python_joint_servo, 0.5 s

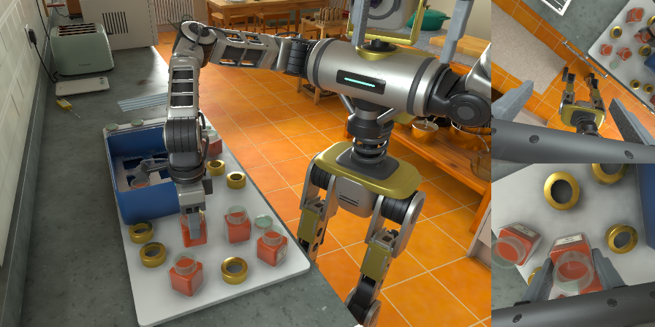R joints 106 21 -120 76 -69 72 -100, 527 -126 95, 0 0 -100, -54 -84 0, 53. L joints 163 21 -132 73 -28 108 -144, 370 163 480, 0 0 -100, 0 -100 0, 110. Torso joints 471. Base. Camera 878 343 615, -62 -56 -54, -67 74 -1
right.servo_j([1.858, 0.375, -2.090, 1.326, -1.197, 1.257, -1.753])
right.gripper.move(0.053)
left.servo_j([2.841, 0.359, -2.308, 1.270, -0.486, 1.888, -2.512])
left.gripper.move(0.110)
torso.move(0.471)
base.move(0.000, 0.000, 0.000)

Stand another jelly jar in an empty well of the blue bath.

right.servo_j([2.042, 0.603, -2.082, 1.437, -1.158, 1.410, -1.911])
right.gripper.move(0.043)
left.servo_j([2.842, 0.359, -2.308, 1.271, -0.486, 1.888, -2.512])
